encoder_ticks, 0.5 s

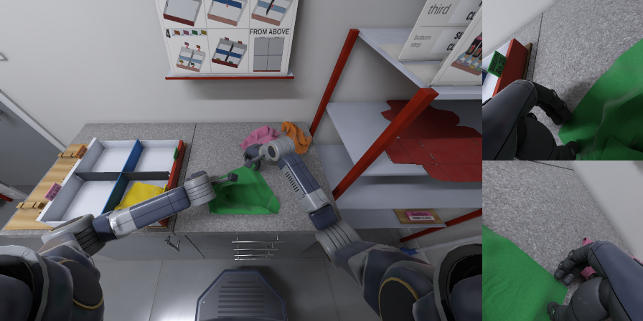R joints 13 32 -39 78 24 -65 -7, 566 -49 15, 1 0 -100, 84 54 1, 30, tips 15 25 124, 24 70 125, 6 70 125, -10 41 66, -22 39 59. L joints 47 46 -104 107 7 -90 86, 441 136 15, 0 0 -100, -93 -38 0, 30, tips 15 -24 124, 24 -68 125, 6 -69 125, -10 -40 66, -21 -39 59. Torso joints 651. Base. Head 0 52. Camera 107 0 635, 61 0 -79, 0 -100 0
2200,2411,1602,2931,2326,1305,1967,30,15,25,124,24,70,125,6,70,125,-10,41,66,-22,39,59,2585,2570,865,3269,2133,1022,3027,30,15,-24,124,24,-68,125,6,-69,125,-10,-40,66,-21,-39,59,651,0,0,2048,2048,2640

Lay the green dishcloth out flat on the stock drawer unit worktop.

2200,2410,1602,2926,2326,1310,1965,0,17,51,116,22,57,122,6,57,121,-10,40,63,-20,39,57,2583,2568,864,3263,2134,1026,3027,0,19,-58,113,21,-51,120,5,-52,119,-10,-40,61,-20,-40,55,650,0,0,2048,2047,2640
